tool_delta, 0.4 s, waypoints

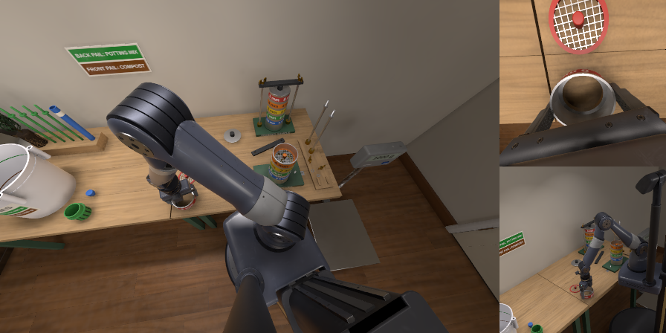R -296 727 245, 0 100 0, 93 0 37, 100. Base. Head -23 61. Camera 1555, 0 87 49, 100 0 0

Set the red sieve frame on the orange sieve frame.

R488592405500500500491
